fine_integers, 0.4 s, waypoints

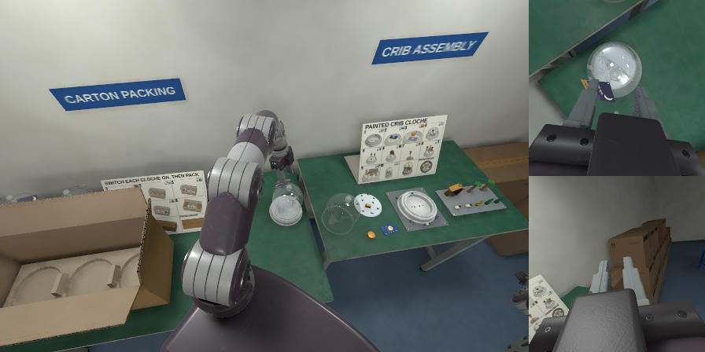R 630 -468 504, 93 -33 17, -34 -94 0, 20. L 546 310 282, 1 -30 -95, -100 -4 0, 50. Base. Head 35 52. Camera 6 42 1046, 50 35 -79, 57 -82 0
62987,-46823,50426,18482,-3222,21868,1999,54587,31003,28156,20955,-20201,3246,5023,0,0,0,6094,9091

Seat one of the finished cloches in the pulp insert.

62940,-46774,50469,18477,-3218,21871,1999,54656,30778,27167,20940,-20196,3269,5023,-3,3,-3,6070,9086
